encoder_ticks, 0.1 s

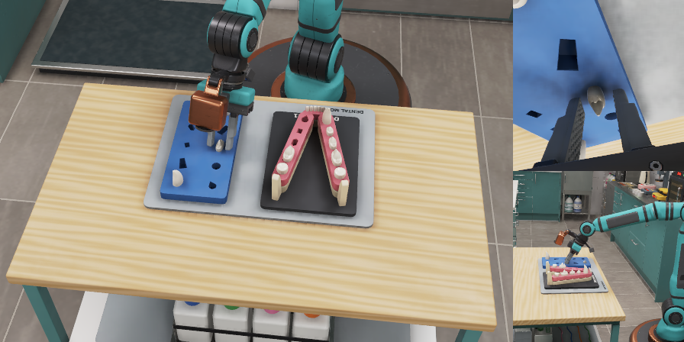R joints 7 -4 114 5 42 -10, 697 -63 895, 48 0 -88, 0 100 0, 30. Camera 1652 317 1983, -62 -20 -76, -29 96 -1
2127,1998,3347,2109,2523,1934,30

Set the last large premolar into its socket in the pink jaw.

2125,1997,3348,2104,2519,1937,10
